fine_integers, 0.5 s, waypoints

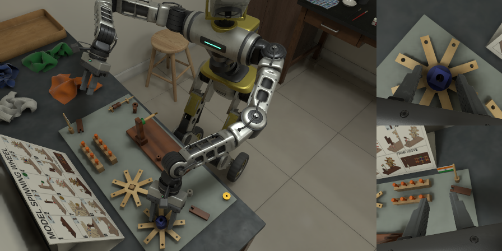R 531 -269 204, 65 0 -76, -12 -99 -10, 34. L 707 215 48, 49 11 -87, 21 -98 0, 54. Base. Camera 944 473 938, -52 -36 -77, -59 81 2
53127,-26915,20441,-28963,2261,-10599,3389,70654,21539,4771,-29666,-3115,-7899,5444,0,0,0

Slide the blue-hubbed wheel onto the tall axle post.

53123,-26911,20444,-28958,2262,-10599,3389,70651,21508,4746,-29662,-3102,-7919,0,2,0,-4
